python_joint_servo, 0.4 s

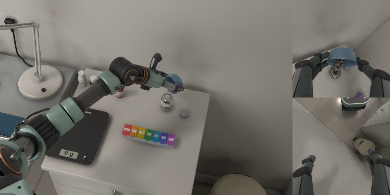R joints 57 0 58 0 -115 -90, 657 -236 207, 0 0 -100, 0 100 0, 126, tips 0 -75 146, 12 74 147, -12 74 147. L joints 22 37 74 -133 51 -87, 684 488 130, 76 -5 -65, 17 -95 26, 62, tips 0 42 145, 12 -36 147, -12 -38 146. Torso joints 719. Camera 146 -190 1175, 33 51 -80, 86 -51 2
right.servo_j([0.990, -0.001, 1.018, -0.002, -2.007, -1.571])
right.gripper.move(0.126)
right.move_thumb(0.000, -0.075, 0.146)
right.move_index(0.012, 0.074, 0.147)
right.move_middle(-0.012, 0.074, 0.147)
left.servo_j([0.386, 0.639, 1.289, -2.323, 0.886, -1.512])
left.gripper.move(0.062)
left.move_thumb(0.000, 0.042, 0.145)
left.move_index(0.012, -0.036, 0.147)
left.move_middle(-0.012, -0.038, 0.146)
torso.move(0.719)

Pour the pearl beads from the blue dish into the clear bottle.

right.servo_j([0.991, -0.001, 1.016, -0.002, -2.006, -1.571])
left.servo_j([0.312, 0.645, 1.348, -2.425, 0.770, -1.067])
left.gripper.move(0.047)
left.move_thumb(0.000, 0.028, 0.143)
left.move_index(0.012, -0.025, 0.145)
left.move_middle(-0.012, -0.027, 0.145)
